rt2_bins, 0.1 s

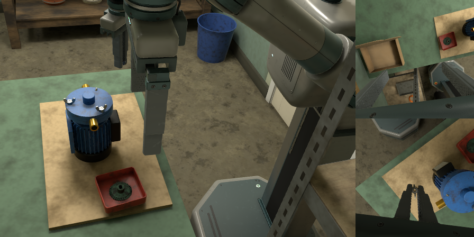R 600 -115 1082, 0 0 -100, 63 78 0, 13. L 620 451 1374, 0 0 -100, 0 -100 0, 128. Camera 698 886 1761, -21 -72 -66, -97 20 9

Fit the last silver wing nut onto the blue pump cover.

0 141 138 128 128 129 164 254 128 128 128 128 128 128 0
